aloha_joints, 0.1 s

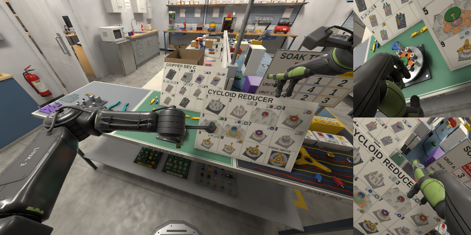R joints 141 72 -106 112 89 -89 45, 430 -344 1195, -1 -1 -100, 99 -13 0, 0, tips 55 104 74, 21 71 125, 4 133 118, -13 73 121, -40 122 86. L joints 86 19 -83 120 52 -99 91, 419 -11 999, 1 -1 -100, -100 7 -1, 21, tips 16 -22 107, 17 -72 108, 6 -44 74, -10 -40 66, -21 -39 59. Torso joints 420. Base. Head 0 41. Camera 107 0 1396, 75 0 -66, 0 -100 0
[1.498, 0.325, -1.444, 2.088, 0.901, -1.734, 1.589, 0.22, 0.016, -0.022, 0.107, 0.017, -0.072, 0.108, 0.006, -0.044, 0.074, -0.010, -0.040, 0.066, -0.021, -0.039, 0.059, 2.453, 1.249, -1.850, 1.949, 1.559, -1.552, 0.789, 0.00, 0.055, 0.104, 0.074, 0.021, 0.071, 0.125, 0.004, 0.133, 0.118, -0.013, 0.073, 0.121, -0.040, 0.122, 0.086, 0.420, 0.000, 0.000, 0.000, 0.001, 0.721]

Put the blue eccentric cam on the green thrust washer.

[1.499, 0.322, -1.445, 2.087, 0.901, -1.736, 1.590, 0.22, 0.016, -0.022, 0.106, 0.017, -0.072, 0.107, 0.006, -0.044, 0.074, -0.011, -0.040, 0.066, -0.021, -0.039, 0.059, 2.453, 1.252, -1.850, 1.949, 1.559, -1.552, 0.787, 0.00, 0.055, 0.104, 0.075, 0.021, 0.071, 0.125, 0.004, 0.133, 0.118, -0.013, 0.073, 0.121, -0.040, 0.123, 0.085, 0.420, -0.006, -0.031, -0.009, 0.003, 0.720]
